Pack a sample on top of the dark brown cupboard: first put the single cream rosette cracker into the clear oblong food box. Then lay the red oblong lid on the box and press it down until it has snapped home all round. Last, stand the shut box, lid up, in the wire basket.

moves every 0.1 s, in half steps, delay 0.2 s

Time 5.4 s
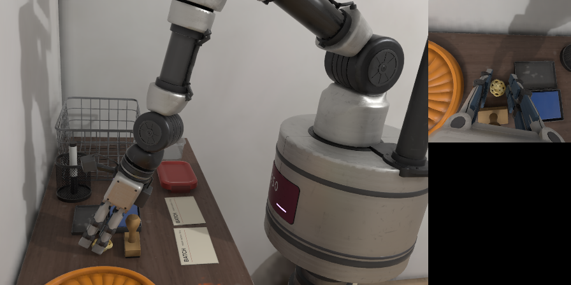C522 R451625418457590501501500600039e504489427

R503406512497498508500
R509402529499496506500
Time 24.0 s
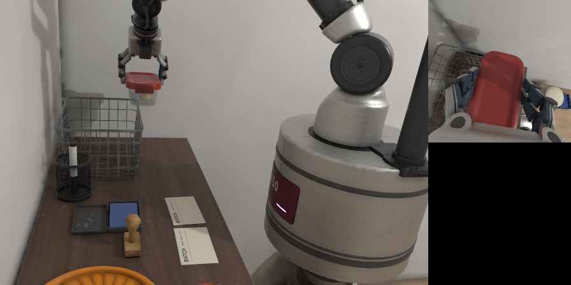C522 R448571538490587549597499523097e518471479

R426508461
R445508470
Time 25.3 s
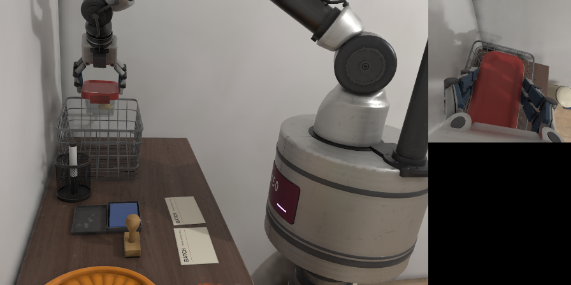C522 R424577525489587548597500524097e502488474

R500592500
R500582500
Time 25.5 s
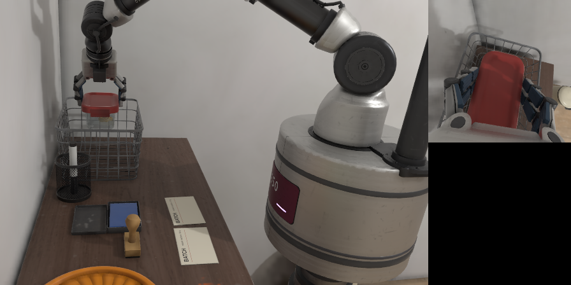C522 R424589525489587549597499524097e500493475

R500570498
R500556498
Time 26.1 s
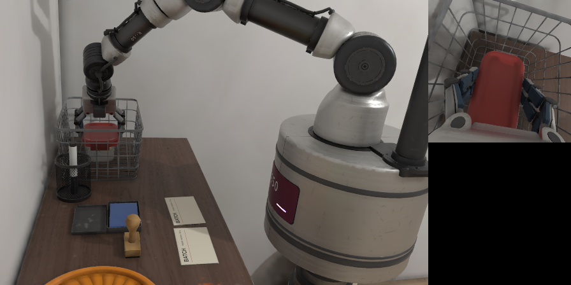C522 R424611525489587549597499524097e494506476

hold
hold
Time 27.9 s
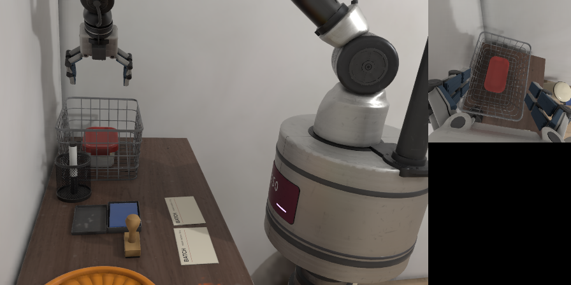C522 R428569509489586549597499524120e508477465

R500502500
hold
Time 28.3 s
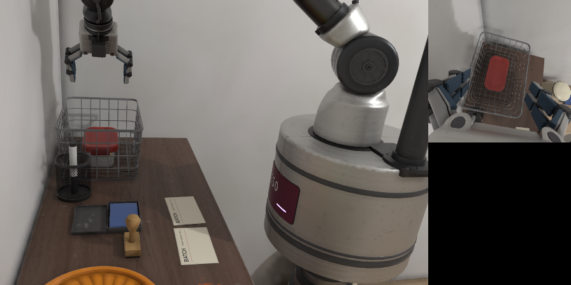C522 R428567508489587549597499524120e509476465

R500500500
hold
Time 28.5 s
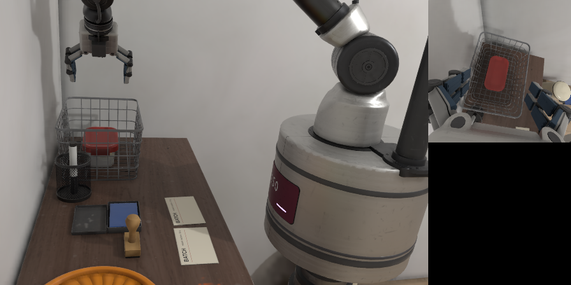C522 R428567508489587549597499524120e509476465

hold
hold
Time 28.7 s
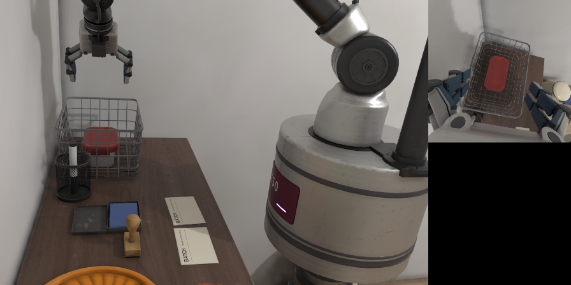C522 R428567508489587549597499524120e509476465

hold
hold
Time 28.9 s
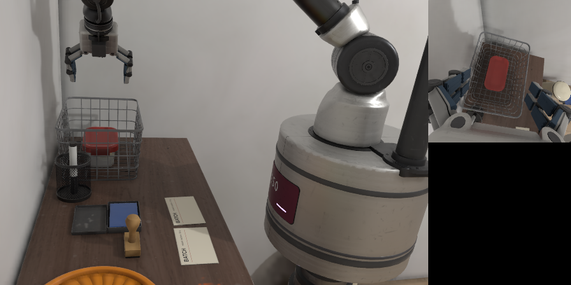C522 R428567508489587549597499524120e509476465

done
